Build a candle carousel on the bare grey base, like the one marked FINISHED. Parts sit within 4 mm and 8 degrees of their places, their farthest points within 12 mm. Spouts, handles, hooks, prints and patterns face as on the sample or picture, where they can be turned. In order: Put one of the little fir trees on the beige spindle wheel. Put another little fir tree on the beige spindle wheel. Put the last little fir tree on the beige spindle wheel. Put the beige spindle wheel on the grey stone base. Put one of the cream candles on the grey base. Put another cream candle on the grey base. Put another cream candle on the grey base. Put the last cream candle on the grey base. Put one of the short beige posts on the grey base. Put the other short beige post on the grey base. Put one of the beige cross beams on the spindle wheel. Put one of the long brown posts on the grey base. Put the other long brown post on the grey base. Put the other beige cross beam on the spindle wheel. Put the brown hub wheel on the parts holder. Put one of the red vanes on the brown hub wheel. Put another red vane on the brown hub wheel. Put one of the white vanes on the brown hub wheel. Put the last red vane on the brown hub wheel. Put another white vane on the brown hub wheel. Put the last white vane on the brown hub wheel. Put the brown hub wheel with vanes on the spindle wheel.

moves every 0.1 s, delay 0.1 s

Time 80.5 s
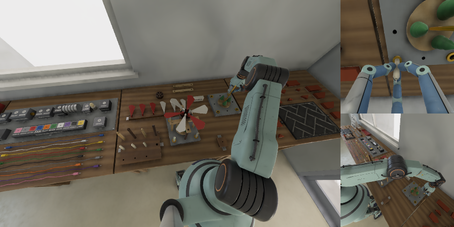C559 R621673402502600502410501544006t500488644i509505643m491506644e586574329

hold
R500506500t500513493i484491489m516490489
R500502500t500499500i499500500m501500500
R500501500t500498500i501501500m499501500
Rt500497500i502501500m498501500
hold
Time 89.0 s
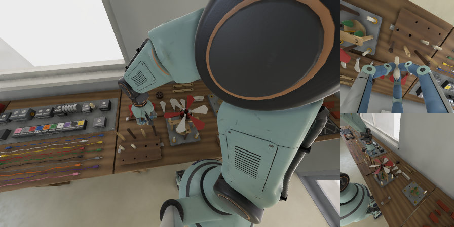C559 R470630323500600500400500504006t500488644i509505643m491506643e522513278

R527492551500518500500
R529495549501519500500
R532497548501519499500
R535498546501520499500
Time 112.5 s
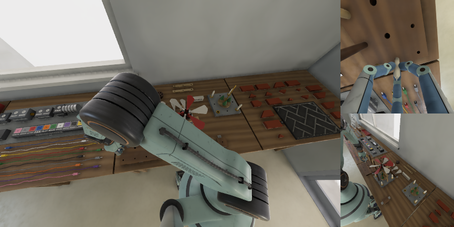C559 R424673291500600500434500425007t500488645i510506644m491505645e479543275

Rt500523485i473484476m527484476
Rt500523484i472483475m528483475
Rm529483474
R500499500t500524484
R500494500
R500486500
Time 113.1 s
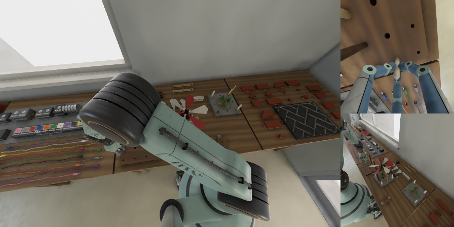C559 R424673291500600500434500425006t500488644i509506644m491505644e479542275

R502474500
R505464502499502500500
R512456506499504500500
R518451509500506500500
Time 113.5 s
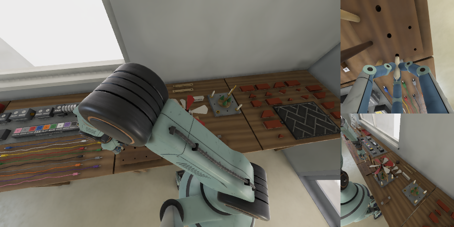C559 R426660292500600500432500426006t500488644i509506644m491505644e487532274

R524451512500507500500
R529453515500508499500
R533457517500509499500
R536460519500510499500
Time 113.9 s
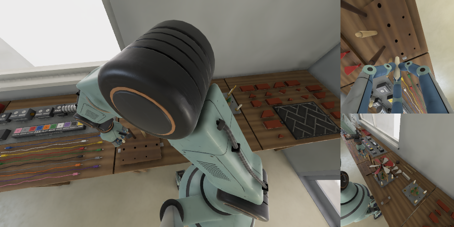C559 R437639298500600500425500434006t500488644i509506644m491505644e503519272

R539463520500511499500
R541466520500511499500
R543469521500512499500
R544472521500513499500
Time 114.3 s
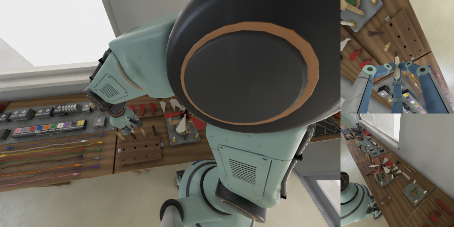C559 R454623306500600500415500447006t500488644i509506644m491505644e520511270

R546475522500513499500
R547478523500513499500
R548481523500514499500
R550484523500515499500
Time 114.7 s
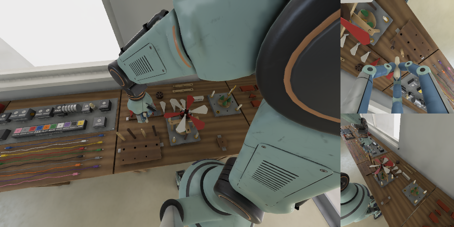C559 R474612316500600500406500465006t500488644i509506644m491505644e534506265

R551488523500515499500
R551491523500515499500
R551494523501515499500
R552497523501515499500
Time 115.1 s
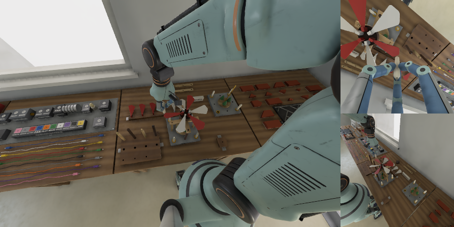C559 R496607325500600499401499487006t500488644i509506644m491505644e542504261

R552500523500515499500
R552504523500514499500
R553508523501515499500t500523484i472482474
R552511522501515499500
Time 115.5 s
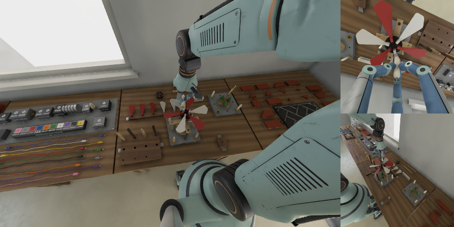C559 R519608335499600500400499509006t500488644i509506644m491505644e545504262

R552515521500514499500
R551518521500514499500
R550522520500514499500
R549525519501513499500
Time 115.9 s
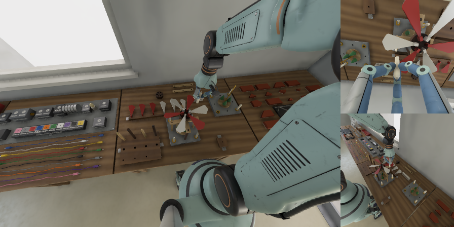C559 R538613342499600499404499528006t500488644i509505644m491505644e547505267

R549528518501513499500
R547530518500512499500
R546533517500511499500
R544535516501511499500
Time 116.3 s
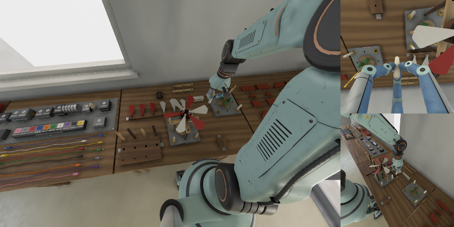C559 R562626351499600499412499547006t500488644i509505644m491505644e553511283

R542538515501510499500
R540541514500509499500
R537545513500508499500
R533547512501507499500
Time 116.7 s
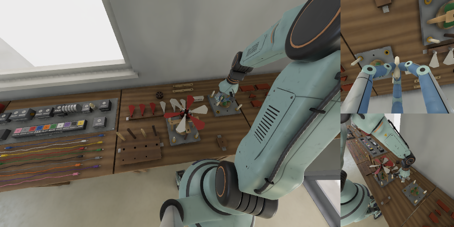C559 R579642356499600499420500559006t500488644i509505644m491505644e562520298

R525546509501506499500
R516542506500504499500
R508532503500503499500
R503520501
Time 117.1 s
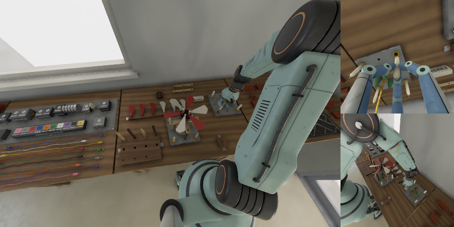C559 R589661359500600499424500565006t500488644i509505644m491505644e569530309

R501509500
R500503500
hold
hold
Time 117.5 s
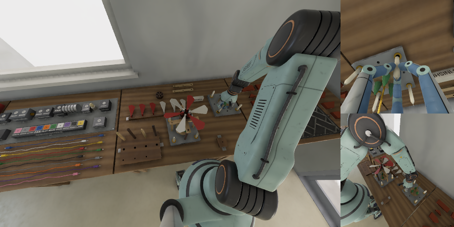C559 R589665359500600500425500566006t500488644i509505644m491505644e570532310

R499504501501500499500
R498509501
R498512501
R500513501
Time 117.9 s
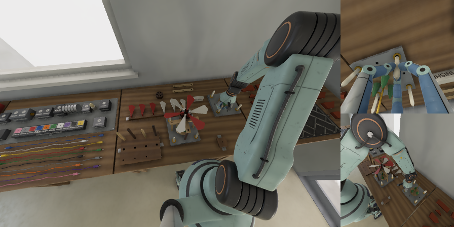C559 R589667360501600500425500566006t500488644i509505644m491505644e569533311

R500514500501500500500
R500515499
R500517500
R500516500
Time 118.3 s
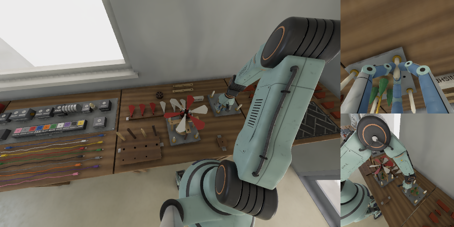C559 R589673360501600501425500566006t500488644i509505643m491505644e571536314

R500512500i472484476
hold
hold
R500506500t500512493i484491490m516491489
R500502500t500499500i499500500m501500500
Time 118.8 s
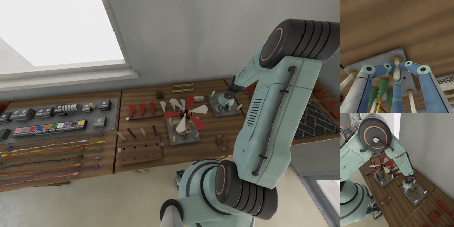C559 R589673360501600502425500566006t500488643i509505643m491505643e571536315

R500502500t500498500i501501500m499501500
R500502500t500498500i501501500m499501500
hold
hold
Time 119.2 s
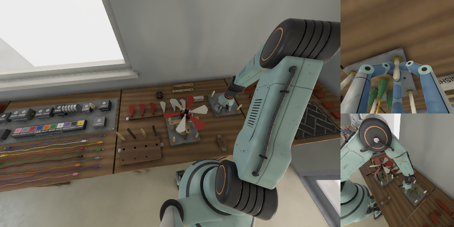C559 R589673360501600501425500566011t500485644i511507643m489506644e570537314

hold
R500494500t500494500i506503500m493504500
R500486500t500479502i519510502m480511502
R500476499t500481502i519510502m480511502
R498467499500499500500i514508502m486508502
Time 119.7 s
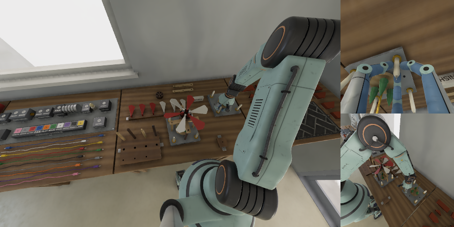C559 R589670360501600501425500566025t500478644i517510644m483510644e570535313

R490462499499496500500t500496501i506504501
R480460499499492500500
R471460498500488500500
R463460497500485500500
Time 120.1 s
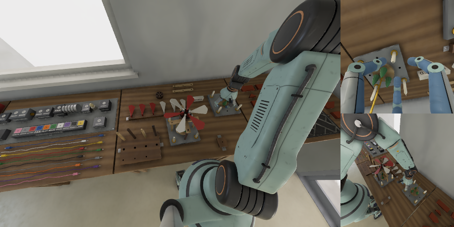C559 R583652360501600501420500560054t500464646i530517646m470518646e563522301

R459462496499483500500
R457464496499480500500
R456467495499478500500
R455469493499477501500
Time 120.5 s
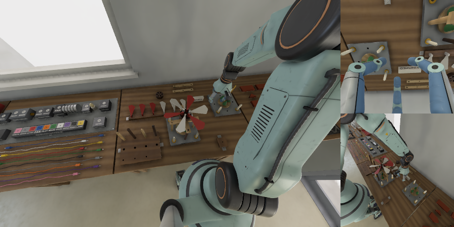C559 R565636358502600501406501535055t500465646i530518646m470518646e553514290

R453470491499475501500
R452473490499474500500
R451476489500473500500
R450479487500472501500
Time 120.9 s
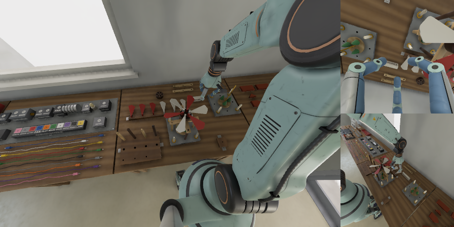C559 R547624355502600501400502503055t500465646i530518646m470518646e548510283

R450482485499471501500
R449485484499470501500
R448489483499471501500
R448492481499471500500
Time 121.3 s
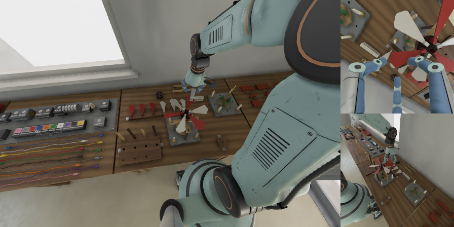C559 R522616348501600501410501456055t500465646i530518646m470518646e541507274

R448496479499471500500
R449501478499471501500
R450507477499472501500
R451512476500473501500
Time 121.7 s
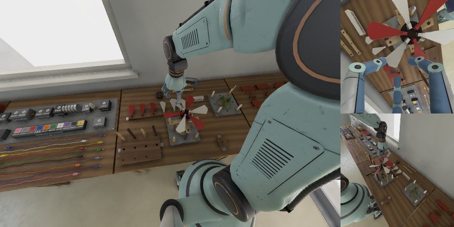C559 R502614340501600501434501425055t500465646i530518646m470518646e537507272

R453518475500474501500
R455523475499476501500
R458527475499478501500
R460530475499479501500
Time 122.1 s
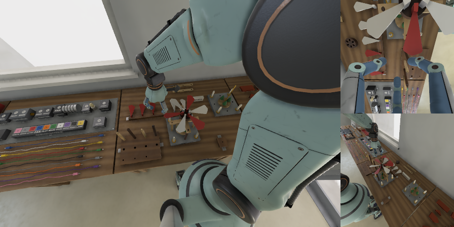C559 R479623328501600500471501404055t500465646i530518646m470518646e527510275

R463534475500481501500
R465537476500484501500
R471535478500488501500
R477532482500491501500
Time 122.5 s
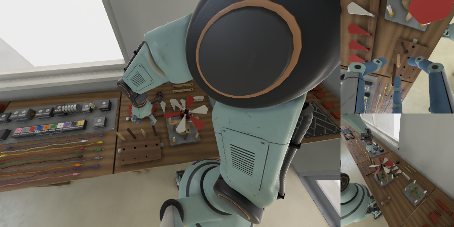C559 R465635318501600500496501400055t500465646i530518646m470518646e517514277

R485524488499494501500
R492515493499497501500
R497507497500499501500
hold
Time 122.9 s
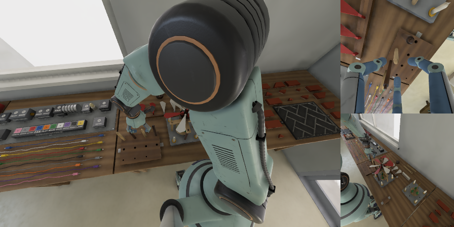C559 R458646312500600500506500400055t500465646i530518646m470518646e509519279

hold
hold
R499506502t500512500i491495500m510494500
R499512503
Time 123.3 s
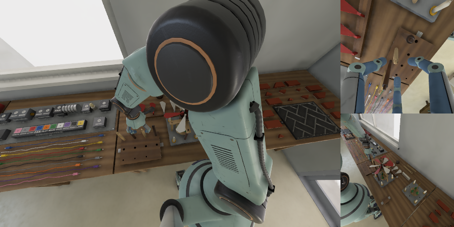C559 R457647312500600500506500400051t500467647i529517646m471517646e508520280

R499520502t500512500i490495500m510494500
R500526501t500512500i490494500m510494500
R500530501t500511500i491494500m510494500
R500529501t500505500i491494500m506496500
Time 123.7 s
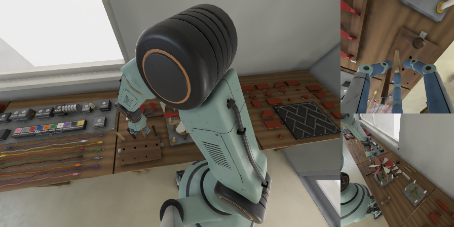C559 R457658312500600500506500400021t500483647i517510646m484509647e502525284

R500522500t500504500i496498500m505497500
R500515500i496498500m503498500
R500507500t500511495i488493493m514492492
Rt500520488i476486483m525486482
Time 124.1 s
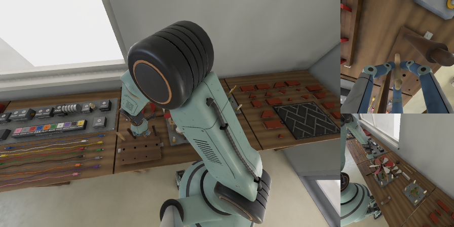C559 R457665313500600500506500400012t500487647i513507647m488507647e499529287

Rt500521487i475486481m526485480
Rt500517490i478488485m522487484
R500500500i479489486
hold
Rm522488485
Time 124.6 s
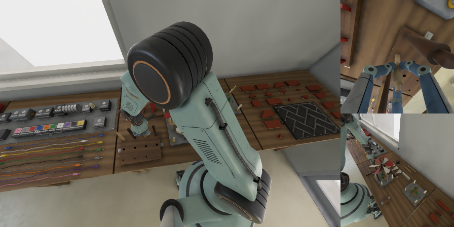C559 R457665313500600500506500400010t500488646i512506646m489507646e499529287

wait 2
R500494500
R500485500
R501473501500501500500
R503463504500502499500
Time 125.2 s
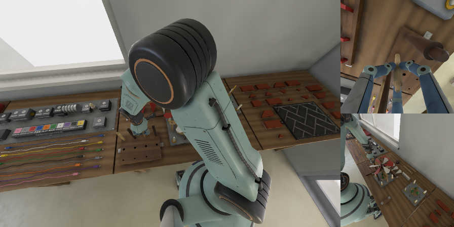C559 R457661313500600500506500400010t500488646i512506646m489507646e502525284

R507456513500504499500
R512453522500505500500
R518456531500506500500
R522463537500506500500
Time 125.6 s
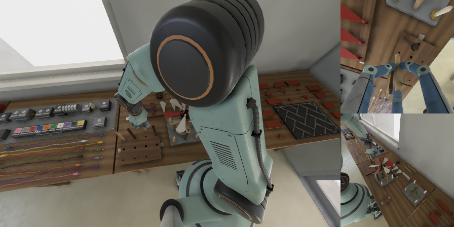C559 R461641320500600501500501400010t500488646i512506646m489507646e513517281

R527470541500507500500
R530476543500508500500
R534481543500509499500
R536485543500510499500
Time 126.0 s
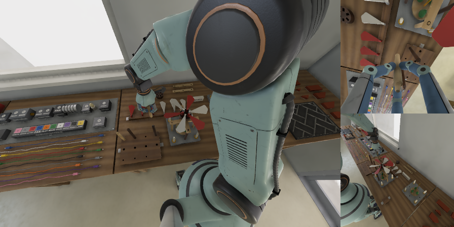C559 R473629338499600500489500401010t500488646i512506646m489507646e522515284

R538489542500510499500
R541491540500510500500
R543494538501511500500
R545496537501511499500
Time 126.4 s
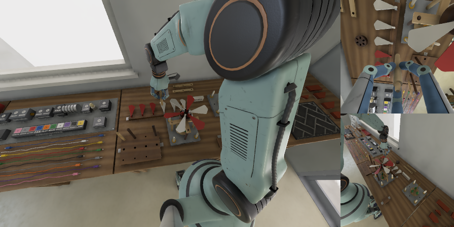C559 R491624356499600499473499404010t500488646i512506646m489507646e529517290

R546498534500511499500
R548499533500512499500
R549500531501512499500
R550501529501512500500
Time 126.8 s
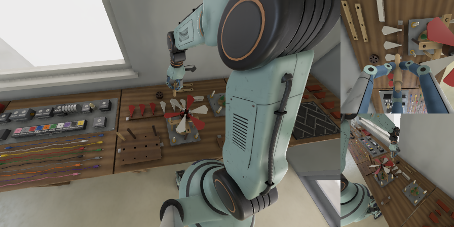C559 R511623370500600499457499410010t500488646i512506646m489507646e536520297

R551502527501512500500
R552502526500512499500
R553502524500513499500
R554503521501513500500
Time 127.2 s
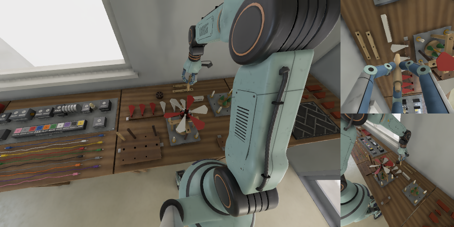C559 R534624382500600499441499419010t500488646i512506646m489507646e544524304

R555502518501512500500
R556501516500512499500
R556501514500511499500
R557501511500511499500
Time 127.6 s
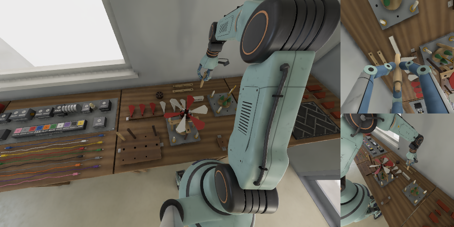C559 R558625390500600500427500432010t500488646i512506646m489507646e554528310

R557500507500511499500
R558499503501511500500
R558499500501511500500
R558500496500510499500
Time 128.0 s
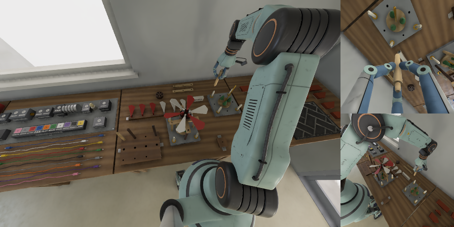C559 R583625392499600500417500444010t500488646i512506646m489507646e565532312

R557504493500509499500
R556508490500509499500
R552517488500508500500
R547527488500507500500
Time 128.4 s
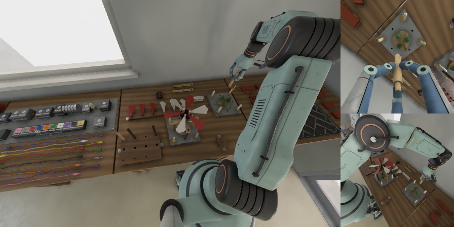C559 R605627389500600500411500455010t500488646i512506646m489507646e574535312

R536539490500506499500
R526547491500506499500
R516549494500505499500
R508545497500504499500
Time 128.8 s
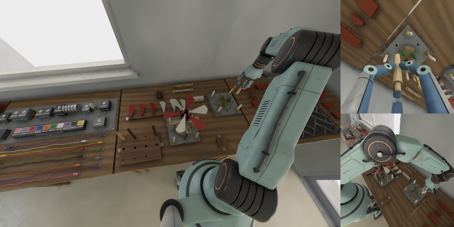C559 R623645384500600500406500465010t500488646i512506646m489507646e585545315

R502533499
R500520500501501500500t500516491i479490486m522488484
R500508500
hold
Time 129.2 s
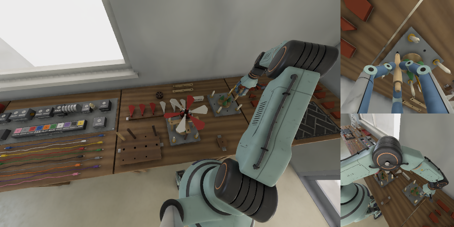C559 R624658383500600500405500468010t500488646i512507646m489507646e586550318

R500500500
hold
R500501500
R500506500i478490485m523487483
R499511501499500500500
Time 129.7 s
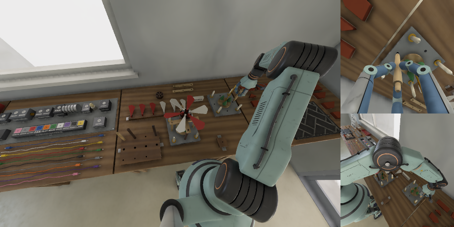C559 R624659383500600500405500468010t500488646i512507646m489507646e587550318

R499512501
R500511501
R500511500
R500514499t500517490i478489485m524487483
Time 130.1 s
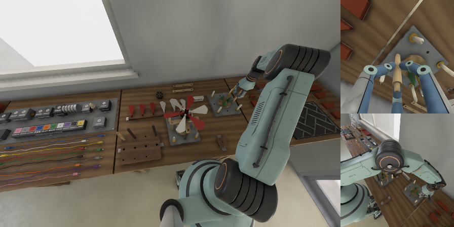C559 R624663384500600500405500468009t500488646i511507645m489507645e587553320

R500517499t500519489i476488483m526486481
R500518499t500520487i474486481m528485478
R499514500t500521487i473486480m529484477
Rt500523485i472484478m529483476
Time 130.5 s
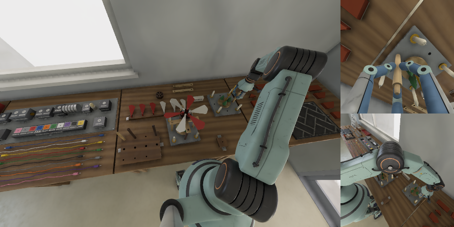C559 R624665384500600500405500468009t500489645i511507644m489507645e588554320

Rt500525483i470482475m532481473
R500512500t500526483
R500511500t500520488i476486482m526485481
R499507500t500507496i491495495m510494495
R499502500t500499500i501500500m499500500
Rt500497500i502502500m498501500
R500502500t500496500i504502500m496502500
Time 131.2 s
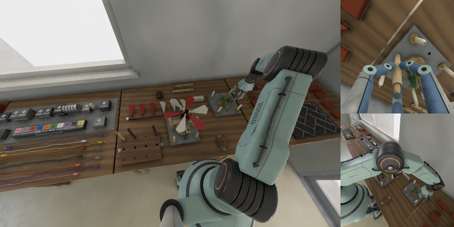C559 R624665384500600500405500468012t500487645i513507644m487507645e587554320

Rm497502500
Ri502501500
Rt500497500i501501501m498501500
Rt500496501i502502502m498501501
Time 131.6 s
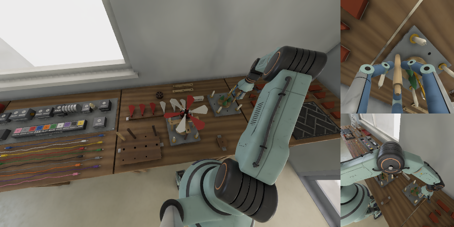C559 R624666384500600499405500468020t500483645i516509644m484509645e587554320

R500499500t500491501i507504502m493504501
R500494500t500483501i514508501m486508501
R500486500
R500473499
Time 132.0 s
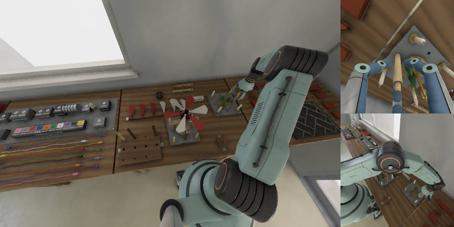C559 R624663384500600500405500468047t500468646i526515646m473515646e587553319

R499461499
R496453499500499500500
R492450499500498500500
R479453499499496500500
